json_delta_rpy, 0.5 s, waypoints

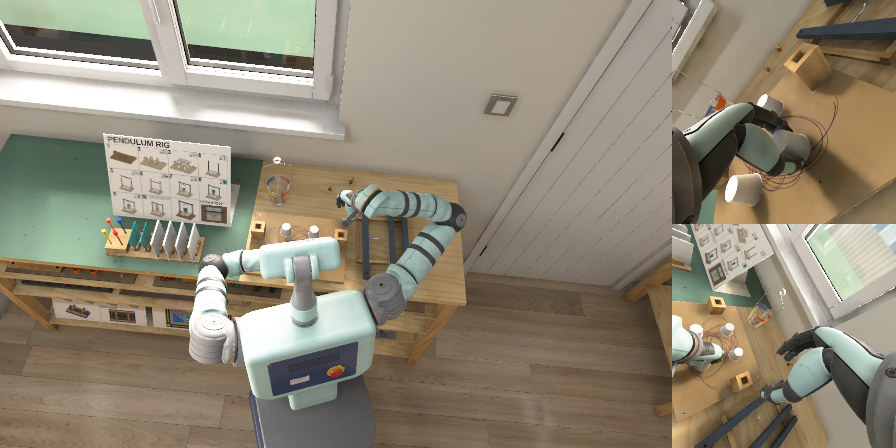R 382 -203 311, 0 -1 -100, 98 18 0, 50, tips 13 8 105, 20 70 105, 5 71 106. L 404 -109 36, 0 0 -100, -94 34 0, 32, tips 13 -15 104, 20 -60 105, 5 -60 105. Base. Camera -348 122 1486, 50 -20 -84, -27 -96 7

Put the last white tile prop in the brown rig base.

{"right": {"position": {"x": 0.0, "y": 0.8, "z": 0.1}, "thumb": {"thumb_x": 0.1, "thumb_y": -0.9, "thumb_z": 0.0}, "index": {"index_x": 0.0, "index_y": 0.1, "index_z": 0.0}, "middle": {"middle_x": 0.0, "middle_y": 0.1, "middle_z": 0.0}}, "left": {"position": {"x": 0.0, "y": -0.1, "z": 0.3}, "grip": 0.54, "thumb": {"thumb_x": 0.0, "thumb_y": 6.6, "thumb_z": 0.1}, "index": {"index_x": 0.0, "index_y": -7.4, "index_z": 0.0}, "middle": {"middle_x": 0.0, "middle_y": -7.3, "middle_z": 0.1}}, "base": {"forward": -0.1, "left": 0.9, "turn_left": 0.0}}
